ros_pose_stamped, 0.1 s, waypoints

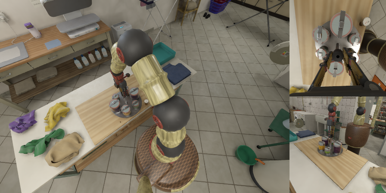R 566 -21 193, 0 0 -100, -98 -20 0, 37. Camera 33 149 1007, 42 -31 -85, -59 -80 0
pose: {position: {x: 0.5659, y: -0.0207, z: 0.1931}, orientation: {x: 0.776, y: -0.631, z: -0.001, w: 0.002}}
gripper: {position: 0.0370}

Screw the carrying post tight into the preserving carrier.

pose: {position: {x: 0.5663, y: -0.0181, z: 0.1931}, orientation: {x: 0.521, y: -0.854, z: -0.002, w: 0.002}}
gripper: {position: 0.0274}
